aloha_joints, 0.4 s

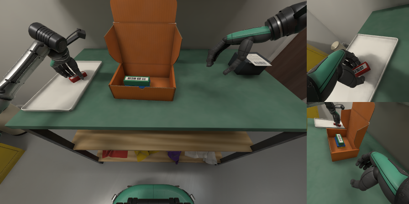R joints 88 66 -50 96 113 -77 -9, 542 -228 950, -20 30 -93, 71 70 7, 45, tips 15 17 124, 21 77 125, 4 76 125, -12 77 122, -28 80 109. L joints 69 48 -35 93 28 -100 74, 645 374 842, 8 -7 -99, -57 -82 1, 38, tips 15 -20 125, 21 -74 125, 4 -74 125, -13 -74 122, -27 -76 109. Torso joints 122. Base. Head 0 33. Camera 216 0 1147, 64 0 -77, 0 -100 0
[1.211, 0.832, -0.608, 1.617, 0.494, -1.751, 1.283, 0.40, 0.015, -0.020, 0.125, 0.021, -0.074, 0.125, 0.004, -0.074, 0.125, -0.013, -0.074, 0.122, -0.027, -0.076, 0.109, 1.534, 1.152, -0.872, 1.683, 1.973, -1.348, -0.154, 0.47, 0.015, 0.017, 0.124, 0.021, 0.077, 0.125, 0.004, 0.076, 0.125, -0.012, 0.077, 0.122, -0.028, 0.080, 0.109, 0.122, 0.000, 0.000, 0.000, 0.000, 0.574]

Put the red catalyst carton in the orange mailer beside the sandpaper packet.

[1.210, 0.832, -0.608, 1.617, 0.494, -1.752, 1.283, 0.29, 0.015, -0.027, 0.124, 0.021, -0.069, 0.125, 0.004, -0.069, 0.125, -0.013, -0.067, 0.122, -0.027, -0.071, 0.109, 1.534, 1.152, -0.872, 1.683, 1.973, -1.348, -0.154, 0.47, 0.015, 0.017, 0.124, 0.022, 0.077, 0.125, 0.004, 0.077, 0.126, -0.012, 0.077, 0.122, -0.028, 0.080, 0.109, 0.122, 0.000, 0.000, 0.000, 0.001, 0.574]
